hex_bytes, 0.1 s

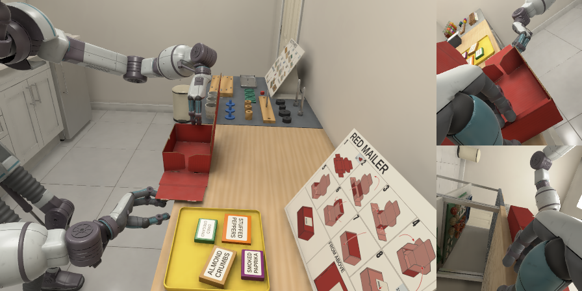R -156 633 764, 90 25 36, -29 -27 92, 30, tips 22 33 153, 30 83 155, 6 83 154. L -76 500 1167, 1 100 -2, 5 2 100, 30, tips 21 -33 153, 30 -83 155, 6 -83 154. Base. Camera 1460, 1 47 88, 100 -3 0

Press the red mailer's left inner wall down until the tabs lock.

7508327E4800800800BF7800800800800800800800800800800800800800800800B79800800800800800800800800800800800800
